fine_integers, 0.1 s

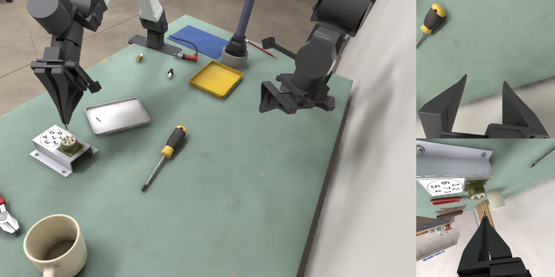R 634 -228 115, 81 35 -48, -33 94 11, 3. L 428 182 166, 10 -4 -99, -64 76 -10, 75. Camera 974 135 555, -69 -12 -71, -32 94 15
63435,-22791,11544,-2855,20638,3289,252,42832,18230,16609,-10528,28730,-1114,7500

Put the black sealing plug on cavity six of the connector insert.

63532,-22859,10379,-3904,20234,2553,0,42831,18232,16610,-10520,28729,-1114,7500
